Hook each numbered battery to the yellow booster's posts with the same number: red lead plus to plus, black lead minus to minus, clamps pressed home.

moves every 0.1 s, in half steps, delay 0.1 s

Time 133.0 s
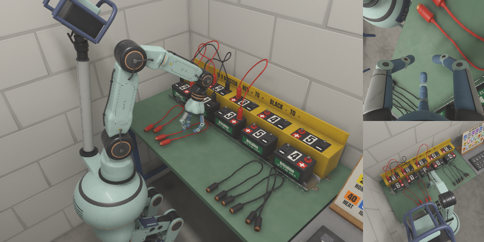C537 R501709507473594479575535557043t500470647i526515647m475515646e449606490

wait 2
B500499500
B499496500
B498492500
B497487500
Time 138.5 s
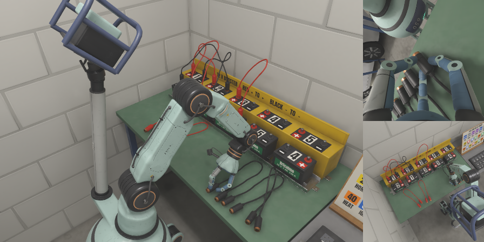C537 R525733439448576461561565546026t500477646i518509646m483508645e503620438

R487446527516500477500i491493496m507496497
R469440547523500468500t500506498i490492495m509496496
R445450569528500464500t500507497i489492494m510495495
R431464588528500464500t500508497i488492493m511495495
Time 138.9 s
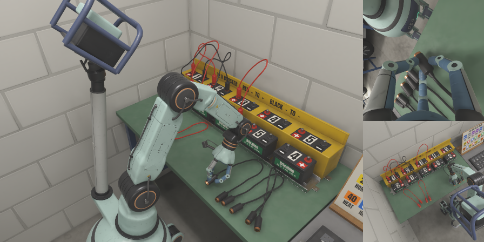C537 R521722447464589472571545553023t500481646i518509646m483508645e483608430

R437470594530500463500t500509496i487491492m512495494
R447474595532500459500t500510496i486491492m513495494
R461478597534500457500i485491492
R474480602534500459500t500511495i484490491m515494492
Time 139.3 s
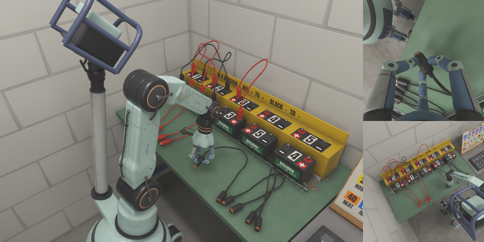C537 R509716469494600493579509560022t500481645i518508645m483508645e467602418

R487478609534500459500t500512495i483489490m516493492
R497476618534500459500t500512494i482489489m517493491
R508474621530500465500t500513494i481488489m518493491
R524472623527498468500t500514494i480488488m519492490
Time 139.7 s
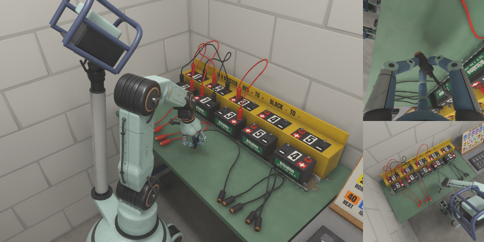C537 R507711494524596517576470558021t500482645i518508645m484507645e468602417

R543464613523498472500t500514493i479488487m520492489
R560458602518500478500t500515492i478487486m520492488
R573454597513500485500t500516492i477487485m521491488
R582454590509500491500t500516492i476486485m522491487
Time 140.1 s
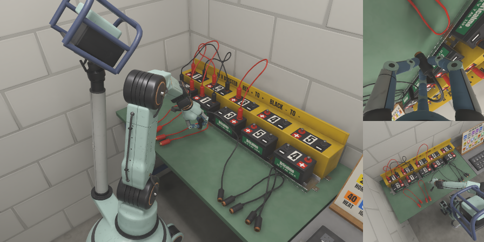C537 R520701521541586531568448552021t500482645i518508645m484507645e472605428

R591456581505500492500t500517491i475486483m523491486
R593464573i474485483m524490485
R588482567
R577498558
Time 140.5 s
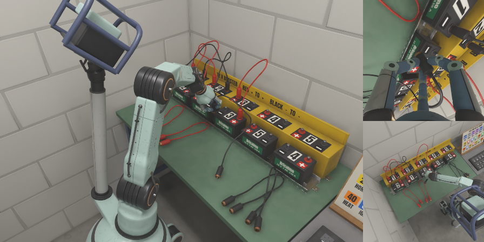C537 R537694535543584533567446551020t500483645i518508645m484507644e479610442

R560506544
R542508528m524491485
R523504514
hold
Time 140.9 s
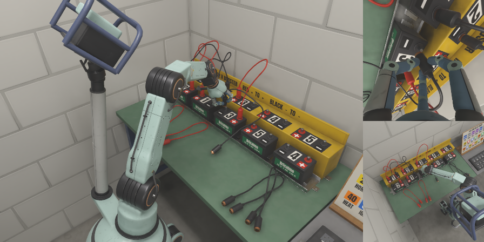C537 R548695544543584533567446551020t500483645i518508645m484507644e483615449

hold
Rm524492485
hold
hold
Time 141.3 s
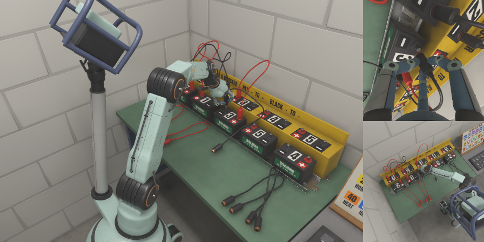C537 R549695544544584533566445551020t500483645i518508645m484507644e483615449

hold
R500502504498500496500i473486482m524492486
R499504510497500494500
R499510512495500491500
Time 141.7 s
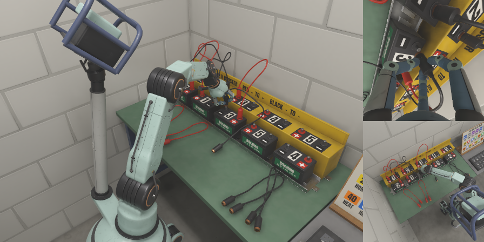C537 R549695544545583532565444551020t500483645i518508645m485507644e483616451

R501514512495500491500
R499516508499500494500
R500516502
R500512500
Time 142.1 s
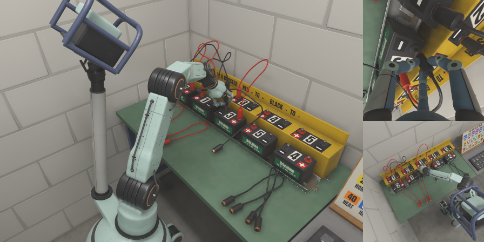C537 R549698546549582530563442553020t500483645i518508645m485507644e483617453

R500512500
Ri472486482m525493486
hold
R500502500
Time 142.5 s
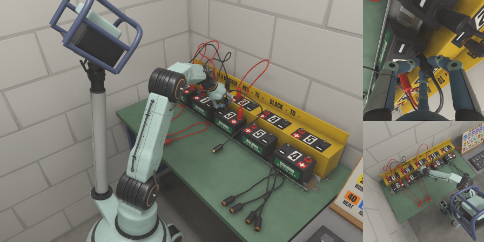C537 R549700546549581531563442553020t500483645i518508645m485508644e484618453

Rt501516492i473487482
hold
R500508500
R500516500
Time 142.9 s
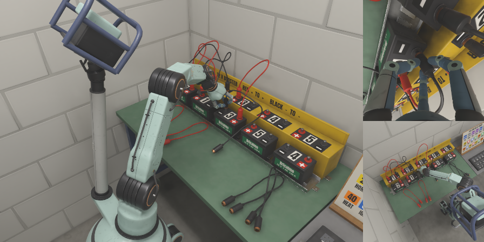C537 R549700546549581531563442552020t500484645i518509645m485508644e484618453

R500522500t501514493
R500524500
R500526500
R500530502
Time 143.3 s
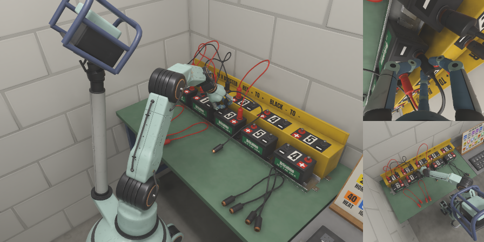C537 R549702546550581531562441552020t500486644i518511645m485511644e484618454

R500528502t500514492i474484484m522485486
R502520502m522485485
R502520502
hold
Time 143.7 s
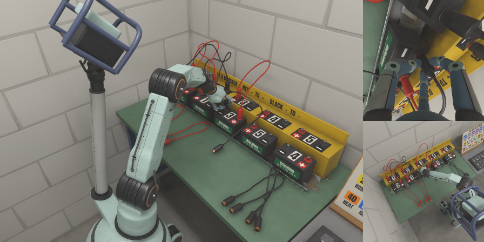C537 R549704546550581532562441552019t500487643i518512645m484510644e484618454

Rt500510495i480487489m518489490
R500510502t500503498i493495497m507496497
R500500500t500499500i501500500m499500500
R500496500500500500500t500497500i502501500m498501500
R500492500
R500478500
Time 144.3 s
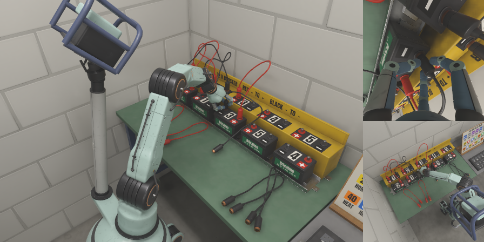C537 R548703546550581531562442552025t500484644i520512646m482511645e484618453

R500460500t500499500
R493442493502498502500
R479428484503496506500t500497500
R457422462501494510500t500495502i500500501m498500501
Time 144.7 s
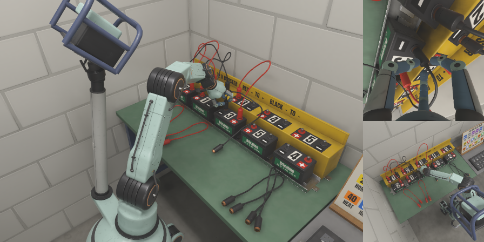C537 R547693545548581533562442552026t500483643i520513645m482512645e481614448

R437428442498494516500t500494503i501500501m497501502
R429456423488498525500t500495503
R428484409477502532500t500492501i505502500m494503501
R440500412470504537500
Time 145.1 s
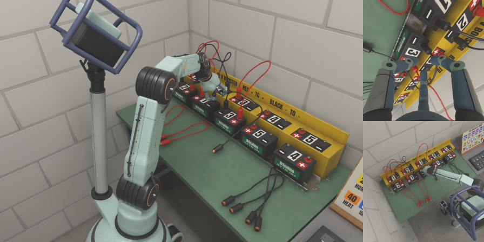C537 R533681531535589529568454557032t500477646i521513646m479512646e475607434

R458502418466506543500t500495500i504502500
R484508436466506543500
R508518455468506543500
R524548462468508541500
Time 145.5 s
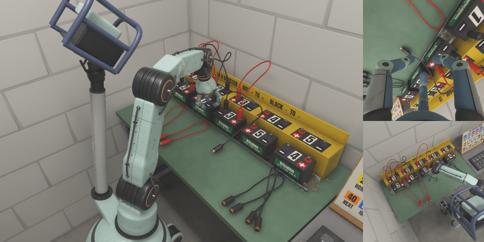C537 R525682514508599507579490560043t500471646i525515646m475515646e479609437

R534576463470510537500
R535592465475510534500
R533594469479510528500
R524578476486508521500
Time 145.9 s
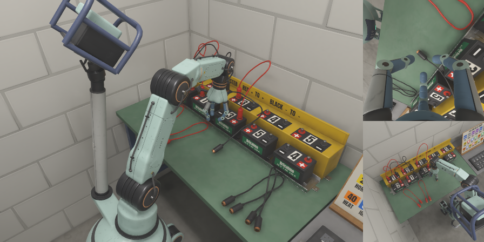C537 R532701505477596486581527552043t500471646i526515646m475515646e492619449

R518556484491506513500
R509528491495502506500
hold
R498500500500500500500
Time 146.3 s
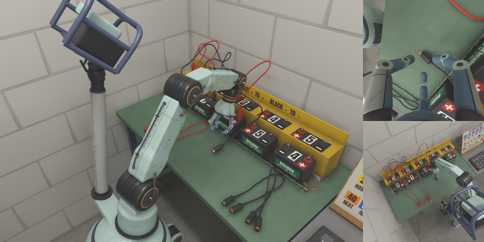C537 R534708502470594482580534548043t500471646i526515646m475515646e497623452

hold
hold
R503514492502502496500t500497500i503501500m497502500
R506532484503504492500
R504552478505504490500
